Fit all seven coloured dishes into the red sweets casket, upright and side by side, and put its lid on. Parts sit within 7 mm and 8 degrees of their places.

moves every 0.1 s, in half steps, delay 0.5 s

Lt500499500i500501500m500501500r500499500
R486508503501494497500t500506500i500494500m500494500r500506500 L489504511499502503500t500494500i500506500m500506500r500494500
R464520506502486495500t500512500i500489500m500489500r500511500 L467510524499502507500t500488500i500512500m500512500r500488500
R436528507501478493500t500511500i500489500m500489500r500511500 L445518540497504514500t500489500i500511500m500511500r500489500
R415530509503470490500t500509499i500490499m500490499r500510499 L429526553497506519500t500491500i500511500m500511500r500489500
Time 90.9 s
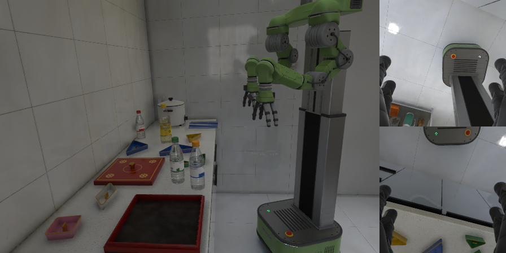C515 R591569615500600500520500402126t518426647i518574647m482574647r482426647e648530662 L586571534500600500480500598126t518574647i518426647m482426647r482574647e656530558

R407528510503466492500t500506500i500489500m500489500r500511500 L418530559497508519500t500494500i500511500m500511500r500489500
R407520510502464495500t500505500i500489500m500489500r500511500 L417532560498508520500t500495500i500511500m500511500r500489500
R411514509503462497500t500505500i500488500m500488500r500512500 L421536560498508520500t500495500i500511500m500511500r500489500
R417508508503462497500t500507500i500489500m500489500r500511500 L424536562498508522500t500493500i500511500m500511500r500489500
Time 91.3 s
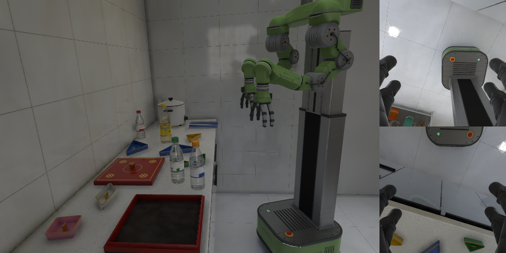C515 R586572616503600501527500404114t518435647i518565647m482565647r482435647e646530659 L581573538497600499481500598113t518564647i518436647m482436647r482564647e655531557

R423504508504464498500t500508500i500489500m500489500r500511500 L424538562498508522500t500492500i500511500m500511500r500489500
R423502508504462498500t500508500i500488500m500488500r500512500 L423542560498508522500t500492500i500512500m500512500r500489500
R427502506504462498500t500509500i500488500m500488500r500512500 L424544557498506522500t500491500i500512500m500512500r500488500
R431500507503462501500t500509500i500488500m500488500r500512500 L426548556500506522500t500491500i500512500m500512500r500488500
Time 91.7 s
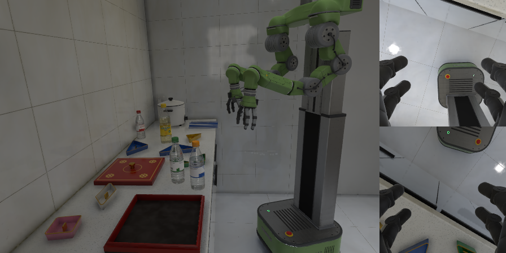C515 R566577618509599505550499414092t518444647i518552647m482552647r482448647e631529651 L563580550483599497487500599091t518556647i518449647m482449647r482551647e649536558

R436500507503462501500t500509500i500488500m500488500r500512500 L426550556500508522500t500491500i500512500m500512500r500488500
R442498506504462500500t500511500i500493500m500493500r500507500 L428550556499508520500t500489500i500507500m500507500r500493500
R447496507504462500500t500512500i500494500m500494500r500506500 L436546550499506520500t500488500i500506500m500506500r500494500
R451496507504464500500t500512500i500496500m500496500r500504500 L449538540501506517500t500487500i500504500m500504500r500496500
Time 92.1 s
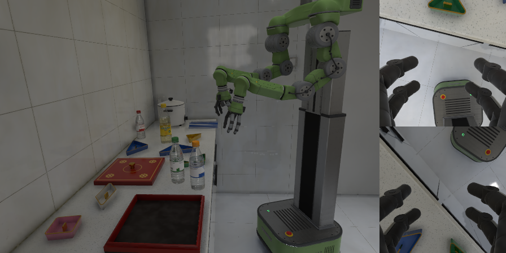C515 R549579621511599510572499431068t518454647i518537647m482537647r482463647e615525645 L546589563470595497492501600068t518546647i518463647m482463647r482538647e642541560

R457496507504464500500t500504499i500492498m500492498r500508498 L465528530501504513500t500495499i500509498m500509498r500491498
R464496506504462500500t500514495i500477491m500477491r500523491 L478518520499502509500t500486495i500523491m500523491r500476491
R471494508504462500500t500502500i500499500m500499500r500501500 L489508511500502506500t500496499i500504499m500504499r500496499
R475494508505462502500t500510498i500491497m500491497r500509497 L497502503t500500501i500492502m500492502r500507502
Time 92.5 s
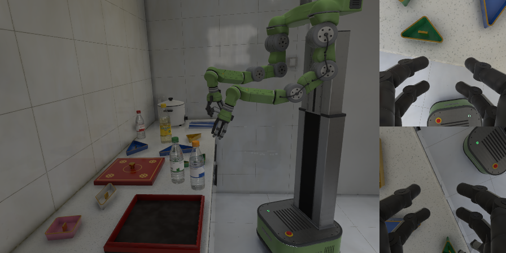C515 R535579622509598516589499454043t518467647i518525647m482525647r482475647e603521641 L530600576457590498497500600043t518533647i518475647m482475647r482526647e634543563

R482492509505464502500t500497502i500512504m500512504r500488504
R487490510505464502500e503490501 Li500493502m500493502r500507502
R494490511505462502500e508490503 Le498504501
R499490513505462502500
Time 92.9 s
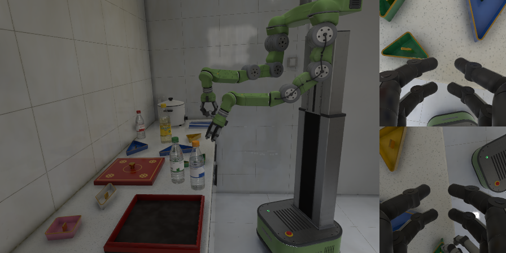C515 R526579624505598521598499480014t518481644i518510642m482510642r482490642e596518639 L522605582451587499499500600013t518519644i518490642m482490642r482510643e629544566

R509486516505464502500
R512478519505464502500
R519476520507464501500 L503498501
R522470523508464503500e541506516
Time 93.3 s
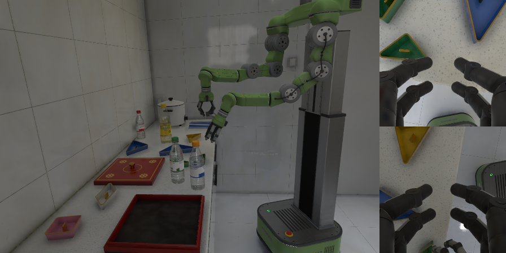C515 R521577627498597525600500508025t518479646i518519646m482519646r482481646e595516638 L522605582450587500500500600027t518522646i518479646m482479646r482521646e629544566

R526460526508464503500e544518519 Le496498502
R526452532508464503500e545518520
R523438536509464505500e541514522 Le498498501
R519426540509464505500e532512519 Le498496501
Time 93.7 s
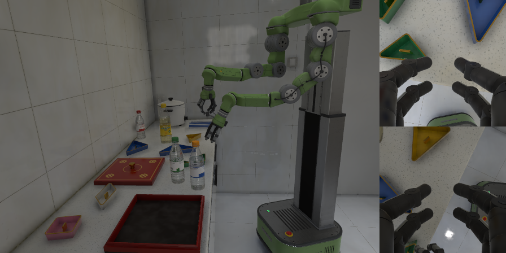C515 R522574630489596527594500535028t518478646i518522646m482522646r482478646e600516640 L522606582450587500500500600027t518522646i518478647m482478647r482521647e629545566

R511424539507468506500
R505434533506476504500
R502448525505484502500
R501464517503488503500
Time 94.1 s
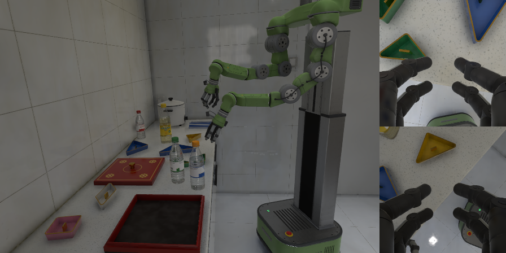C515 R527565636479594528580501560028t518478646i518522646m482522646r482478646e611518645 L522606582450587500500500600027t518522646i518478647m482478647r482521647e629545566

R501480508
hold
R503496501
hold
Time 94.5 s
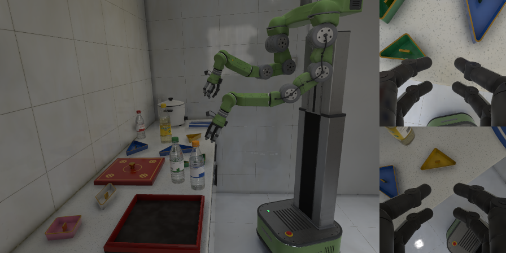C515 R529549644469591526565501576028t518478646i518522646m482522646r482478646e618519648 L522605582450587500500500600027t518522646i518478647m482478647r482521647e628544566

hold
hold
R504498498
L504498498
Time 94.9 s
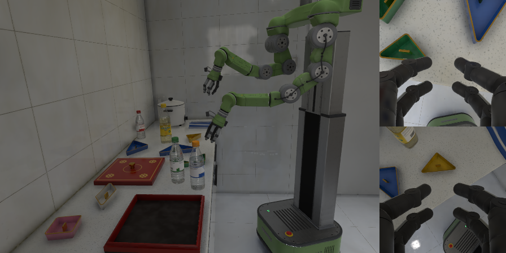C515 R528546646467591526562500578028t518478646i518522646m482522646r482478646e618519649 L522605582450587500500500600027t518522646i518478647m482478647r482521647e628544566

hold
R504498498
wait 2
B500500499
B503501492
B509502480
B514504467
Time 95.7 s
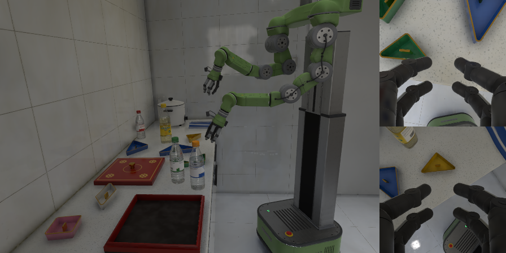C515 R529546646467591526563500578028t518478646i518522646m482522646r482478646e618519649 L522605582450587500500500600027t518522646i518478647m482478647r482521647e629544566

R497502499 B519505455
B524506444
B528507435
B530507429
B531507426
